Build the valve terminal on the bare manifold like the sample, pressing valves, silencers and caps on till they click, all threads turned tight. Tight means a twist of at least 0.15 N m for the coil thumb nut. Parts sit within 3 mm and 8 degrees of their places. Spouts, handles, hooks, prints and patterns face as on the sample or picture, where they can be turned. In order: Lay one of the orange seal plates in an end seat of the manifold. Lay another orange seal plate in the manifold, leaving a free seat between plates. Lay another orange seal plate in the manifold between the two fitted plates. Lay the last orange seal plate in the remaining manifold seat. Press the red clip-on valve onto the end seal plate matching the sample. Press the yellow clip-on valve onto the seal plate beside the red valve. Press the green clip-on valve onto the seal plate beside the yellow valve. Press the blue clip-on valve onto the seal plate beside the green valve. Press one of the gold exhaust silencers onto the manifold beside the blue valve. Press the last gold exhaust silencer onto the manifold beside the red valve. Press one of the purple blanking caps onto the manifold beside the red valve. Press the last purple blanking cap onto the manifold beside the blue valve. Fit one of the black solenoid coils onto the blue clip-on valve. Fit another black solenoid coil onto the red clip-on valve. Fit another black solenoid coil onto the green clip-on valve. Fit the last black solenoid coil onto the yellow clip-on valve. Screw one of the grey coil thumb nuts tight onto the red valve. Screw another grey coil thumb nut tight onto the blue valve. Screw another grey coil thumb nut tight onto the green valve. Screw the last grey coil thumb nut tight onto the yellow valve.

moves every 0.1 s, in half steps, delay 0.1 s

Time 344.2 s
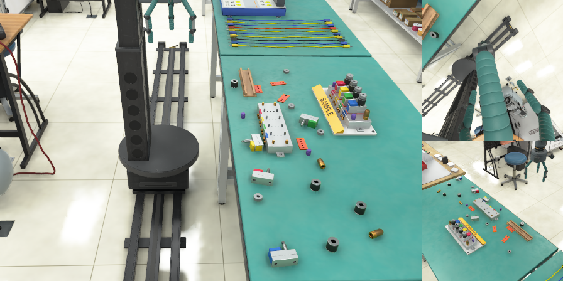C536 R468630568500600500504500400128e466537624

hold
B500498500
B500493500
B500485500
B500477500
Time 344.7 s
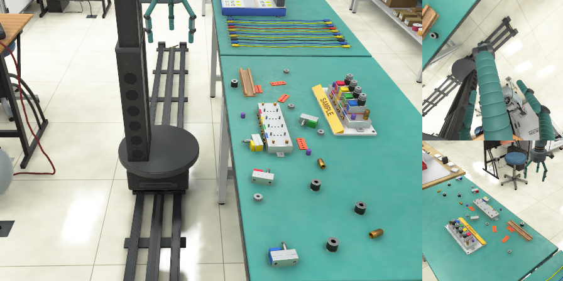C536 R468630567500600500504500400128e466537623

B499469500
B499462500
B500457500
B500451500
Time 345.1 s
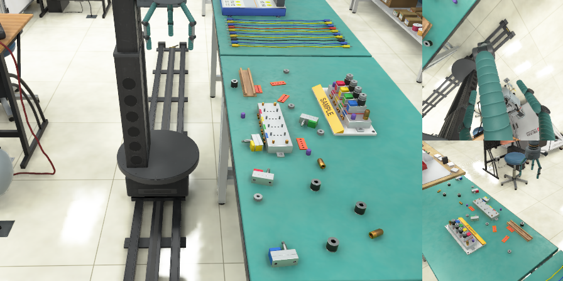C536 R469630552500600500504500400128e466537610

B499445500
B499441500
B499437500
B499433500
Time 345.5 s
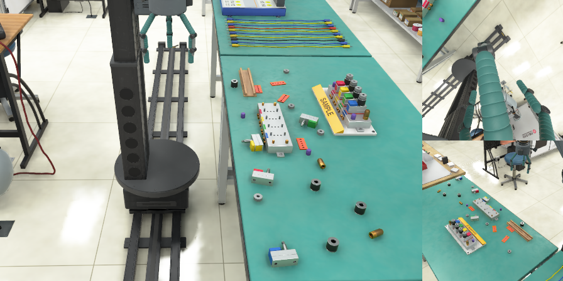C536 R470630528500600500504500400128e467537587

B499431500
B499429500
B499428501
B499428501
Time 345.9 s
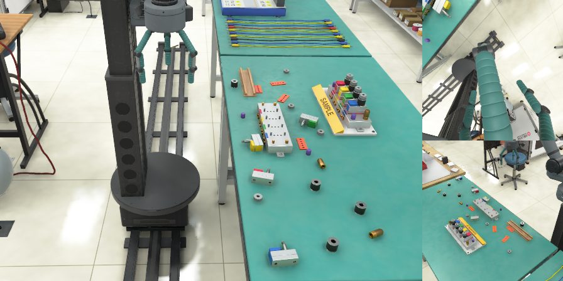C536 R471630498500600500504500400128e468537557

B499429500
B499430500
B499433500
B499437500
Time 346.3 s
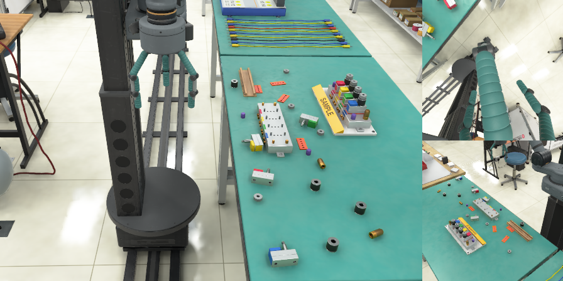C536 R472630467500600500505500400128e470537526

B499440500
B499445500
B499450500
B500456500
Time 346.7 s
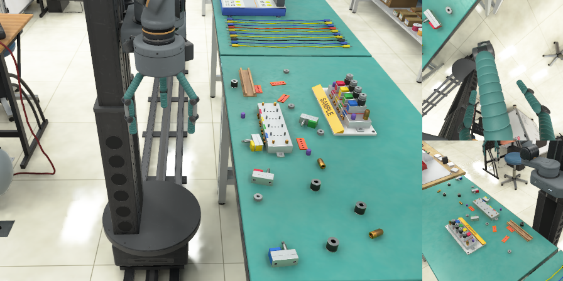C536 R473630441500600501505501400128e471537500

B500462500
B499469500
B499476500
B500483500
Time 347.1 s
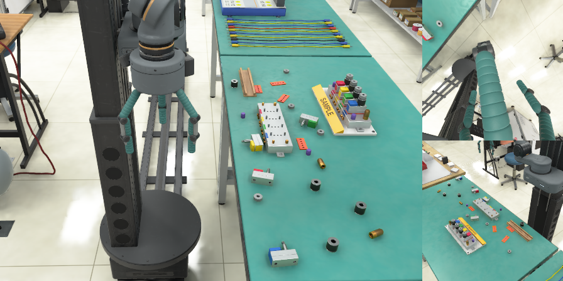C536 R474631426500600501505501400128e471537483

B500491500
hold
hold
hold
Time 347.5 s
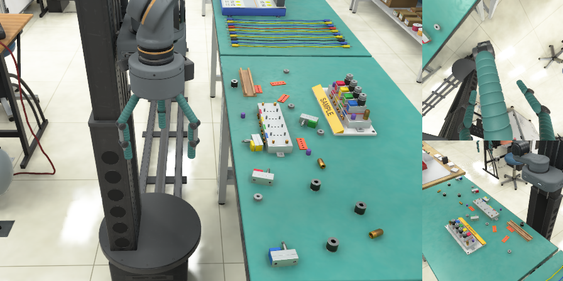C536 R474630422500600501505501400128e471537478

hold
hold
R500504500
R500516500e500516500
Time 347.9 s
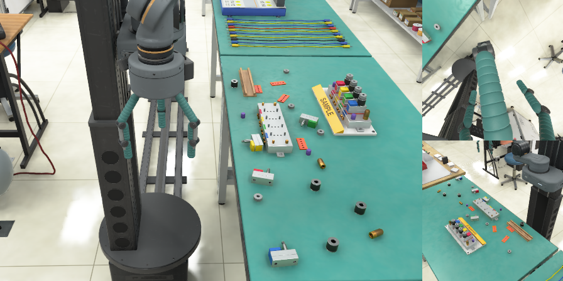C536 R474630422500600500505500400128e471537478

R500532500e500534500
R500546500e500544500
R500550500e500544500
R500546500e500542500
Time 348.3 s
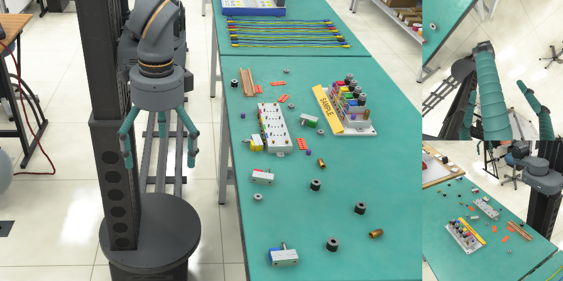C536 R474638422500600500505500400128e471543478

R500532500e499538502
R500514500e499522502
hold
hold
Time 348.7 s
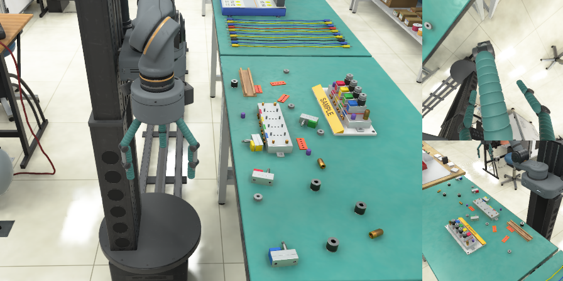C536 R474644422500600500505500400128e471551478

hold
hold
R512496511500506500460
R528494525500514500460
R549502544500522500460
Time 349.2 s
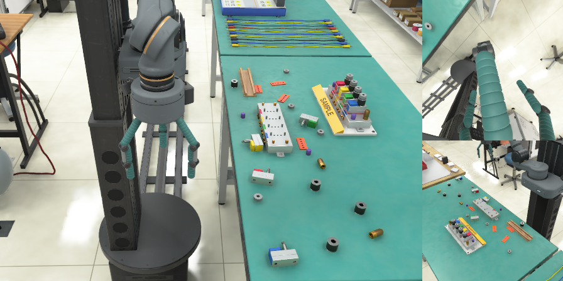C536 R475644423500600500503500400127e472550479

R566514560500530500460
R580520570500536500460
R586524577500540500460
R587526580500540500460
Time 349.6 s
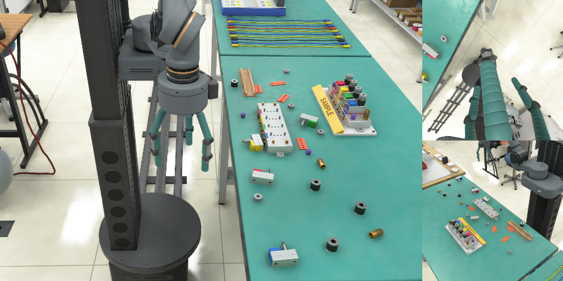C536 R488646435500600500482500402097e480546488

R587528580502540499461
R586528578502542499500
R586530578502542499500
R586530578502542499500
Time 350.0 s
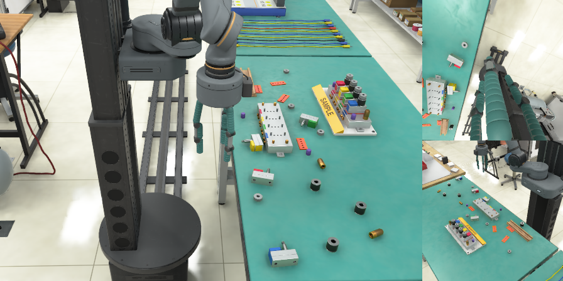C536 R507652452500600500453500412061e493543498

R588528578500542500500
R588528578500540500500
R587530580502540499500
R584530579502542499500
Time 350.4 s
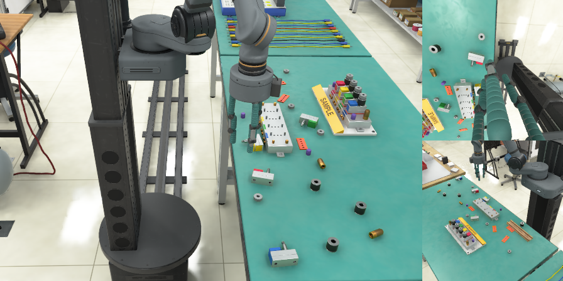C536 R526658469500600500428500430049e506544507

R586530578500542500500
R586530578500542500500
R588530578499540498500
R585530575499540498500
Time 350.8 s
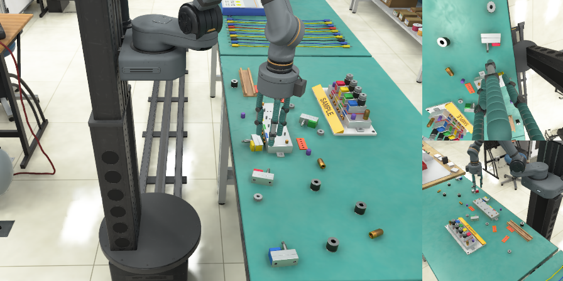C536 R544665486499600500410499456049e520547516

R578532573501538498500
R569530563501534498500
R560526555499530498500
R549524544499524498500
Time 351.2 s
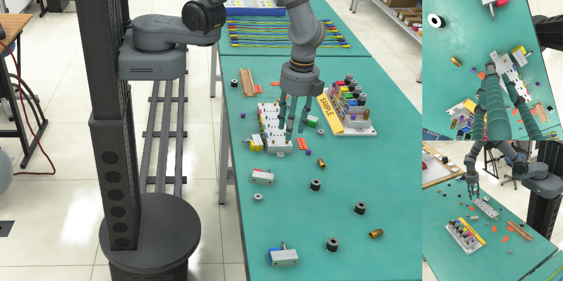C536 R561672502499600500402499482049e533552525

R538522535499516498500
R523522520502510499500
R511518509
R504510501499502498500
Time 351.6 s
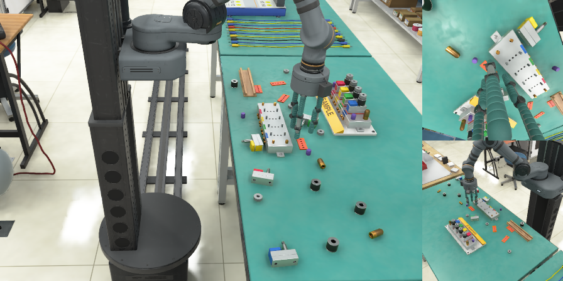C536 R569677510499600500400499496049e540556530

R502502499
hold
hold
R501508498
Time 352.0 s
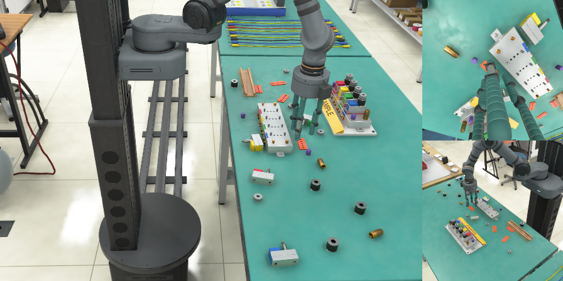C536 R570678510500600500400500497050e540557530

R503516497
R503528497
R501534498
R500534500
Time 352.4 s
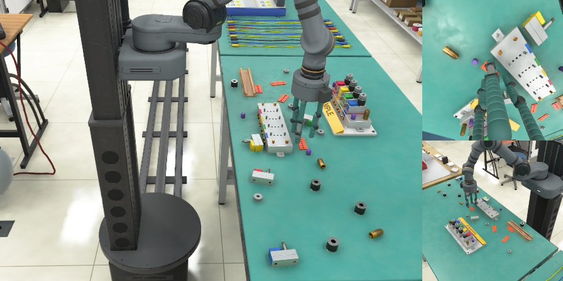C536 R570681509500600500400500497049e542559529

R500526500
R500514500
hold
hold
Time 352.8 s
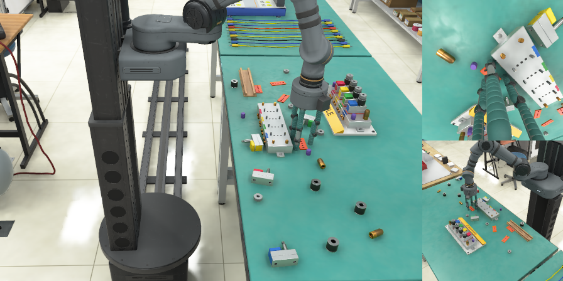C536 R570687509500600500400500497049e545563527

R500500500500500500482
hold
hold
hold
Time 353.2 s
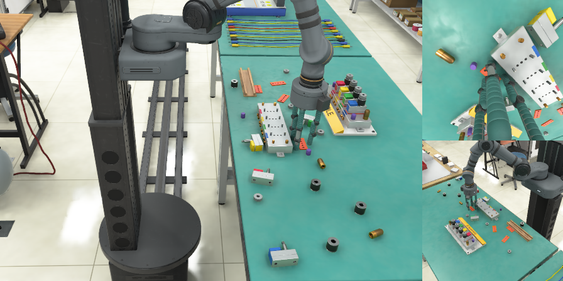C536 R570687509500600500400500497042e545563527

hold
hold
hold
R500500500500500500495
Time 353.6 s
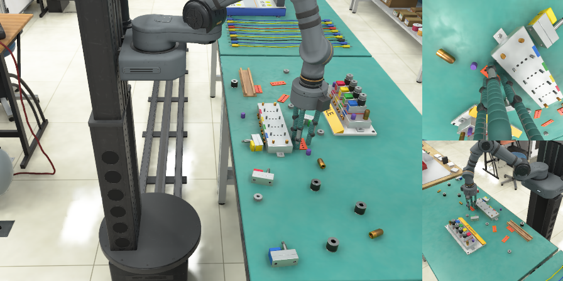C536 R570687509500600500400500497036e545563527

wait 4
R500478500
R498456501500504500500
R490438503500522500500
R483434505500544500500
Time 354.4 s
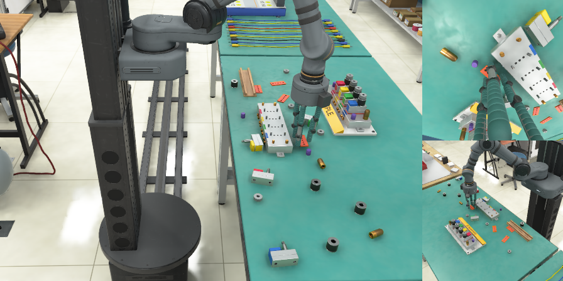C536 R570682509500600500400500498036e542560528

R475448506501566502500
R466470506502580501500
R464488507502586501500
R464496507501588502500
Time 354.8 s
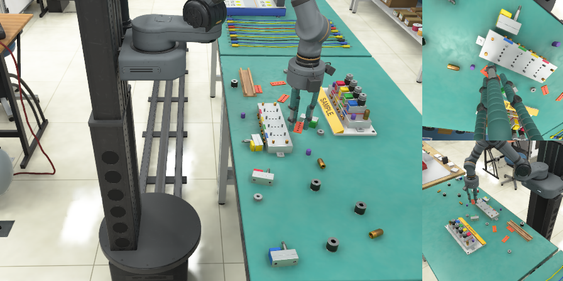C536 R565671510501600500409500542036e535552533

R467500508501586502500
R469502507498584501500
R471504507498574501500
R475506506500564500500
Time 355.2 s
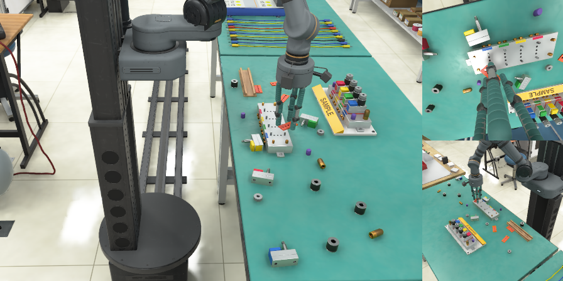C536 R558671512501600500453500588036e531550535

R480510504500552500500
R484514503501540502500
R490518501501524502500
R496518501500512500500
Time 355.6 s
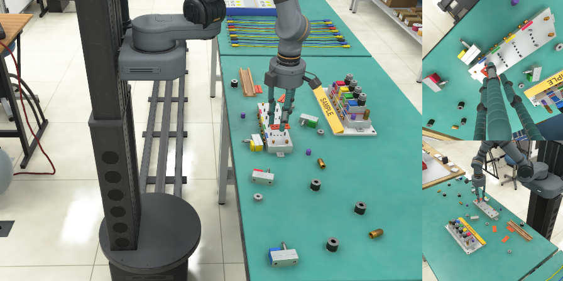C536 R553673513500600500491500600036e529550536

R498512501
hold
hold
hold
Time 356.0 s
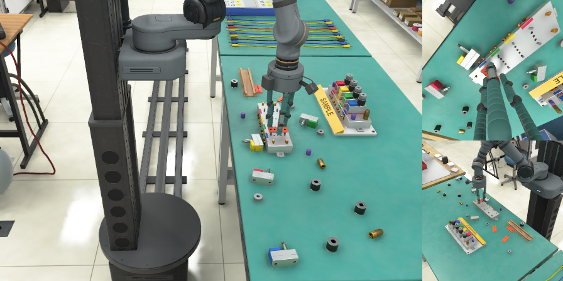C536 R553676513500600500497500600035e530552535

R502502499
R504504499501500502500
R502508499
R501510498
R499512498
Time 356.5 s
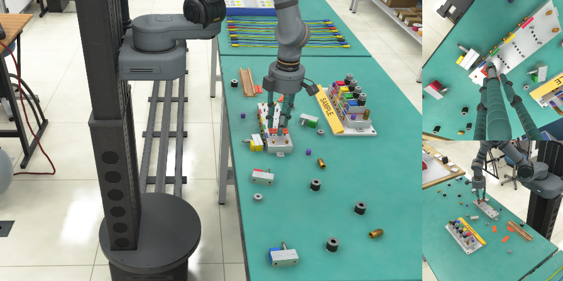C536 R553677513499600500496500600035e531553535

R500510500
R501510502
R500512500
hold
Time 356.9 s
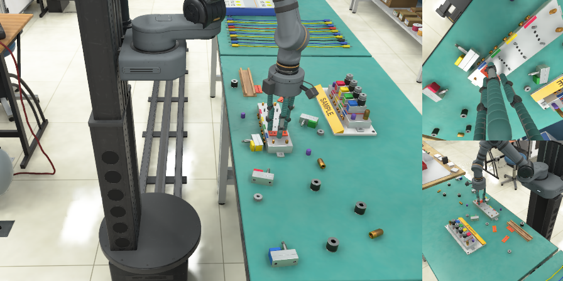C536 R553679513499600500496500600035e532554534

hold
R500500500
hold
R500500500500500500510
R500500500
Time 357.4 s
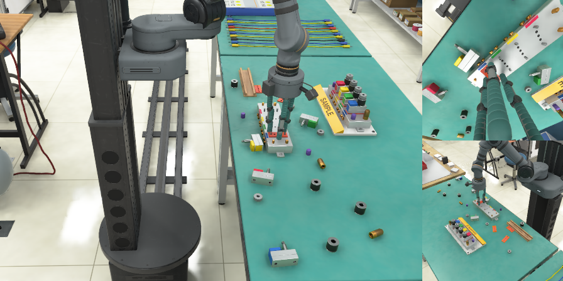C536 R553680513499600500497500600035e533555533

hold
hold
hold
hold
R501482504500498500503
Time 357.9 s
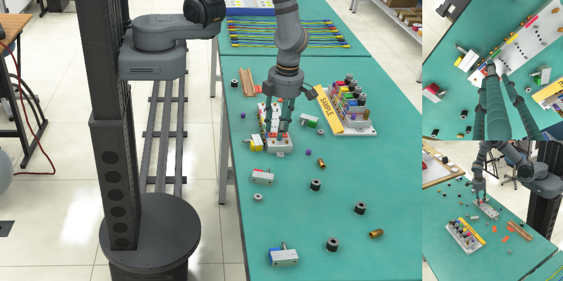C536 R553680513499600500497500600046e533555533

R504464513500494500500
R508462541500484500500
R513472571500472500500
R518484595500462500500
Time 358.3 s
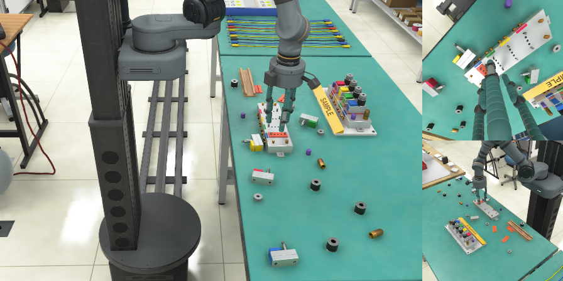C536 R554674518500600500488500599049e530551538

R522492606500456500500
R525498611500452500500
R523502612502452499500
R523506612502454499500
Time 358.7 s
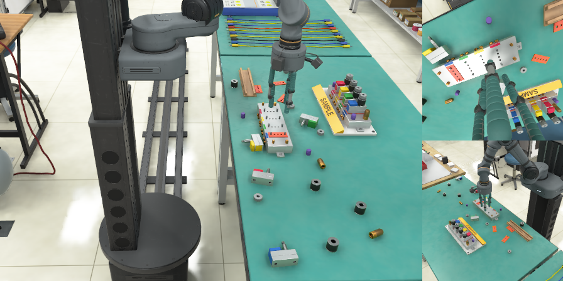C536 R559672541500600499456500590049e531548554

R523508610502454499500
R524510608500454500500
R522512600502458499500
R518516588502464499500
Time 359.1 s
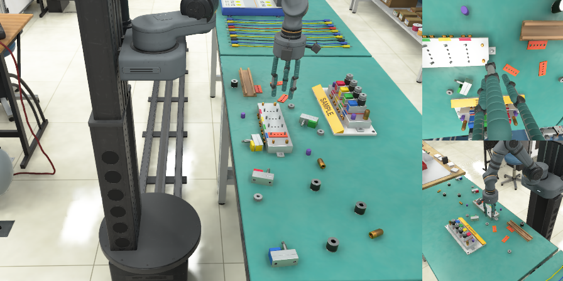C536 R564674565500600499428500569049e534549570

R516520573502470499500
R510526555502478499500
R508532535502486499500
R505530517501492498500
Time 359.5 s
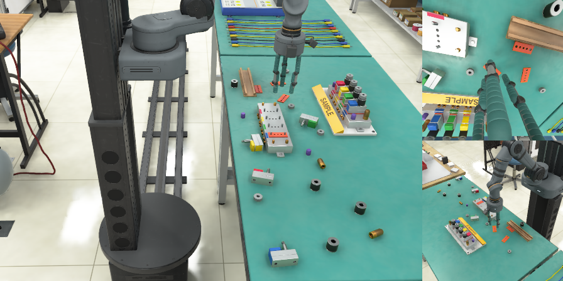C536 R567679579500600500415500553049e538552580

R501524504
R498512499
hold
R500500500
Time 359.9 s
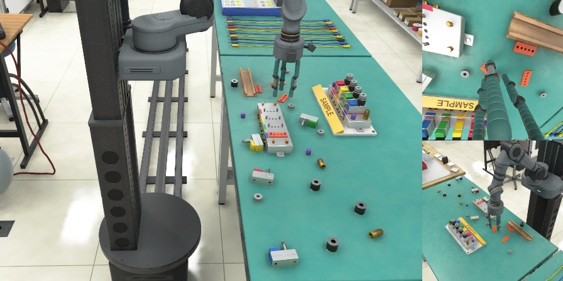C536 R567683581501600500414500552049e541556582

hold
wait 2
R499508498499500502500
R501516496
R501520498
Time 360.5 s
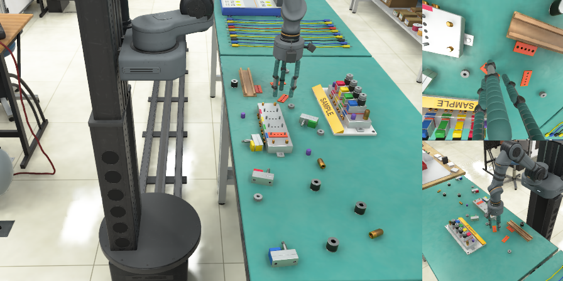C536 R567684580500600500414500552049e542556582

R501516498
R500508500
hold
hold
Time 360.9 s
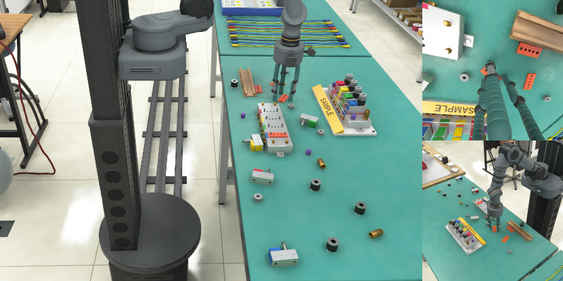C536 R567687580499600500414500552049e544559581

hold
R500500500500500500482
hold
hold
hold
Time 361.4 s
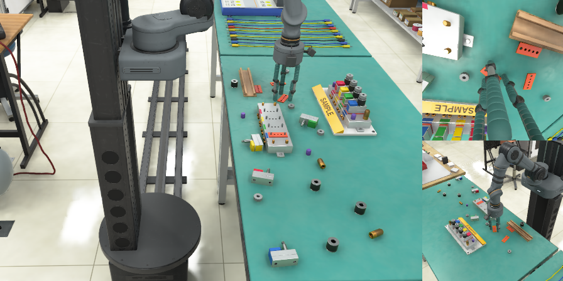C536 R567687580500600500414500552042e544559582

hold
hold
hold
hold
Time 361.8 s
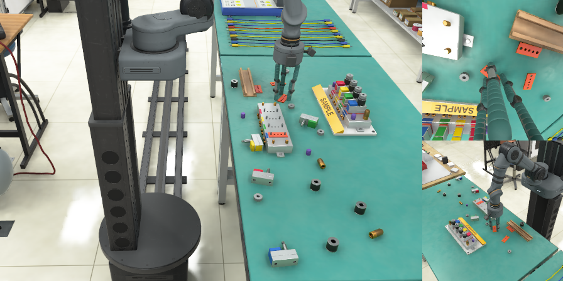C536 R567687580500600500414500552036e544559582

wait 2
R499478498
R498454494500504500500
R490434474500516500500
R480432448501534502500
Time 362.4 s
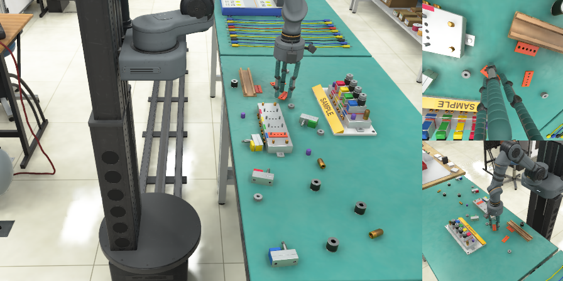C536 R567682580500600500415500552035e541555581

R473448418501552502500
R468472399501564502500
R465490391499570502500
R464498394498568501500
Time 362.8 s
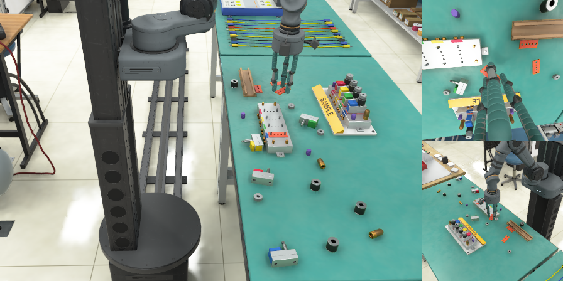C536 R562671564500600501438499579035e531547571

R467504403498562501500
R471506417498554501500
R478510434498542501500
R483514449498532501500
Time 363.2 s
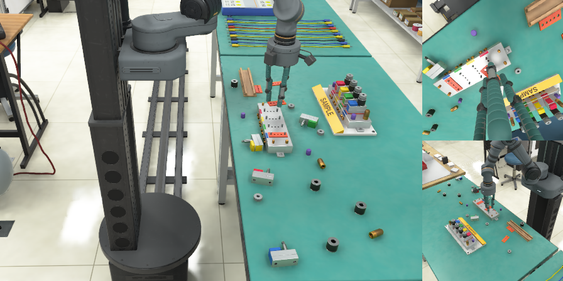C536 R555671543500600501480499598035e529547558

R491518469498520501500
R496520487500510500500
R499514496
hold
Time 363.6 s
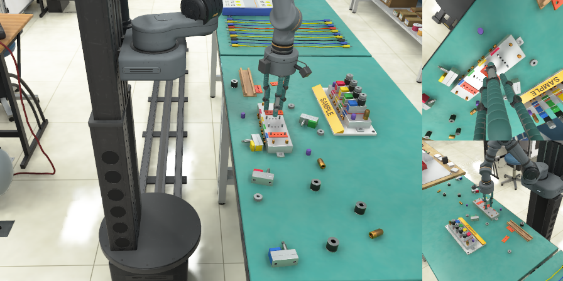C536 R552675536500600500497500600035e530549551

hold
hold
hold
hold
hold
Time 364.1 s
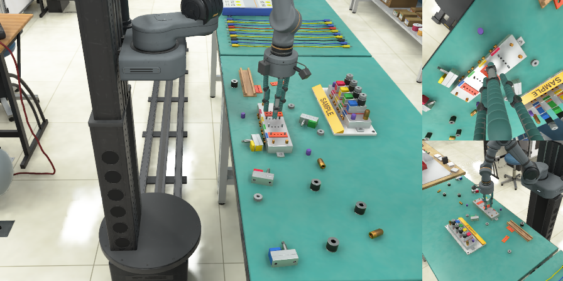C536 R552676536500600500497500600035e530549551

R501500502
hold
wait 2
R500502500
R500506500
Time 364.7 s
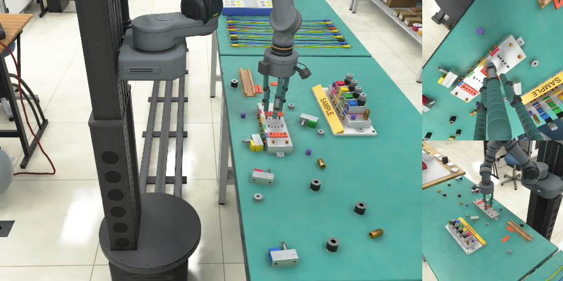C536 R552676536500600500497500600035e530549551

R502510499498500501500
R500512500
R500512500
R500512500
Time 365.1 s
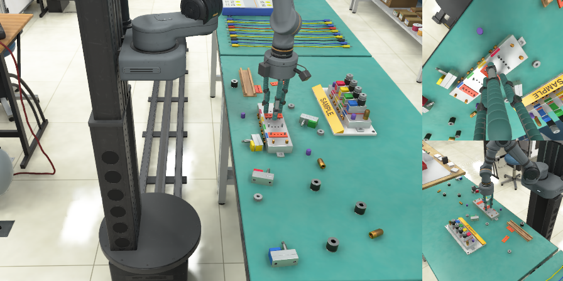C536 R552678536499600500497500600035e532550551

R499512498
R499508498
hold
R500500500
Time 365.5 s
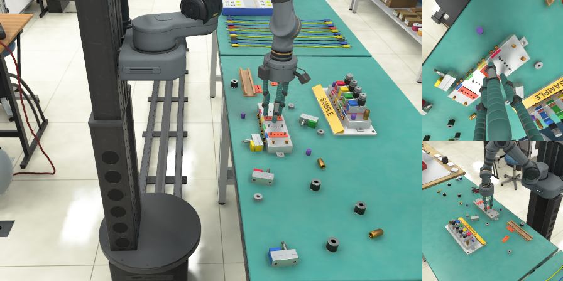C536 R552680536500600500497500600035e533552550

hold
R500500500500500500510
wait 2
R500500500
hold
